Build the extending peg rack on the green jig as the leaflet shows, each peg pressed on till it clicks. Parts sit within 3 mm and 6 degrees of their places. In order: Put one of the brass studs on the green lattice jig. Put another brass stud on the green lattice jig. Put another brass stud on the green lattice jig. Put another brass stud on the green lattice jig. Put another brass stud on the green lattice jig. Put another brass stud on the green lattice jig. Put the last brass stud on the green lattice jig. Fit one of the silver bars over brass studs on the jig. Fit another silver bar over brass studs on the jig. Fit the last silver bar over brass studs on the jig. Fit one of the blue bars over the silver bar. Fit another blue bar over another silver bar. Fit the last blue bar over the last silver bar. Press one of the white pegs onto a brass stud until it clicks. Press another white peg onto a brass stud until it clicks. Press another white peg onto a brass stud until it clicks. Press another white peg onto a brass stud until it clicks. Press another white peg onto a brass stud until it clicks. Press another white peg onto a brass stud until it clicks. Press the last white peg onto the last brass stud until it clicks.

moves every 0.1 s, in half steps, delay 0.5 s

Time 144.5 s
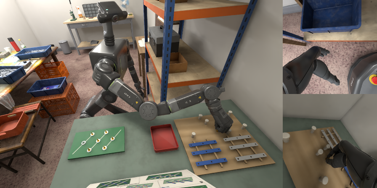C540 R596651351500600500560500420000t515538625i516555626m507544574r490540566l479539559e505625364 L480782557468584456435446446096t515512623i521394624m504394625r487393622l472396602e459654567

R494460497500498500500
R489450494500494500500
R465450485501484501500
R440462475501474501500t501502500
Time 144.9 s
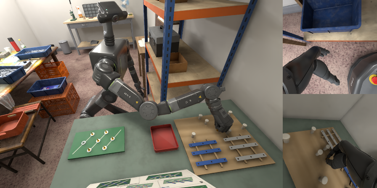C540 R596651351500600500560500420000t515538624i516555625m507544573r490540565l478539559e505624364 L480782557468584456435446446096t515512623i521394624m504394625r487393622l472396602e459654567

R423478467500468500500
R421490467501468499500e422520431
R432498472501472501500
R443498478501478501500
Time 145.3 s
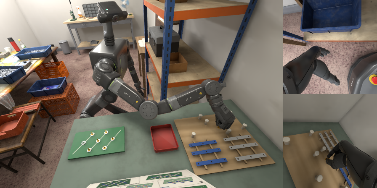C540 R595642350500600500562500422000t515538624i516555625m507544573r490540564l478539558e506622363 L480782557468584456436446446096t515512623i521394624m504394625r487393622l472396602e459654567

R467500488501486501500
hold
hold
hold
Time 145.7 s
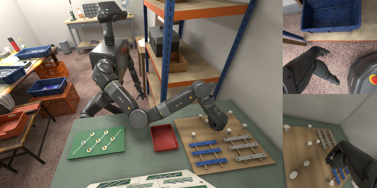C540 R583639345500600500575500433000t515538624i516555625m507544573r490540564l478539558e495625352 L480782557468584456435446446096t515512623i521394624m504394625r487393622l472396602e459654567

hold
R500498500
hold
B495502494
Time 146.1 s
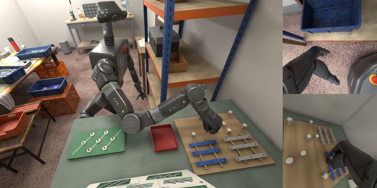C540 R576639342500600500581500442000t515538624i516555625m507544573r490540564l478539558e487626346 L479782557468584456435446445096t515512623i521394624m504394625r487393622l472396602e459654567

B488505483
B478508469
B470512457
B462515446
B456518438
B450521429
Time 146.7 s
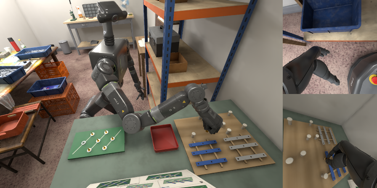C540 R575639342499600500581501441000t515538624i516555625m507544573r490540564l478539558e486626346 L480782557467584456435446446096t515512623i521394624m504394625r487393622l472396602e459654567

B447523425
B444524420
B444524420
B445524421
